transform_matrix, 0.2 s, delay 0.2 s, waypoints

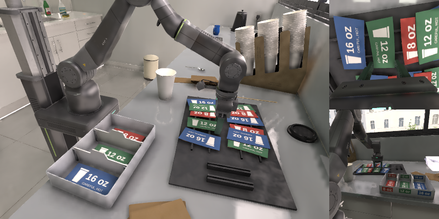R 674 -38 26, 0 0 -100, -5 100 0, 62. Base. Camera 630 -626 448, -22 80 -55, 96 29 4
matrix: -0.999 -0.049 -0.001 0.674 -0.049 0.999 -0.001 -0.038 0.002 -0.001 -1.000 0.026; gripper: 0.062
base: 0.000 0.000 0.000

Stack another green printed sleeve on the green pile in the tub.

matrix: -0.999 -0.049 0.001 0.673 -0.049 0.999 -0.001 -0.039 -0.001 -0.001 -1.000 0.049; gripper: 0.060
base: 0.001 0.001 0.000
